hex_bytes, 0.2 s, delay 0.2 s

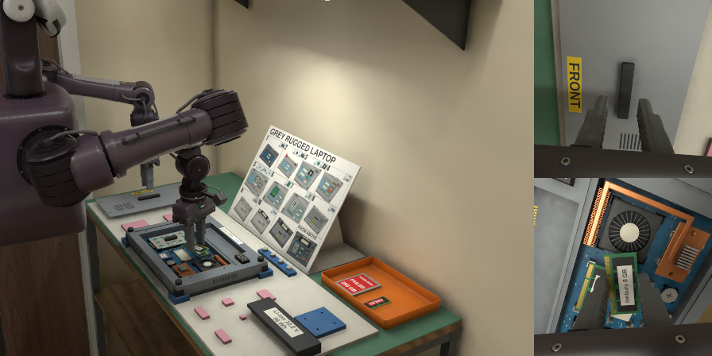R -168 708 1375, 1 100 0, -54 1 -84, 29. L -362 714 1785, 0 100 0, 52 0 -85, 29. Base. Camera 1564, 1 36 93, 100 -1 0

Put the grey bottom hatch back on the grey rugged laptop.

76582980D7FC80D9AFFFF800800800800800800BDA800800800
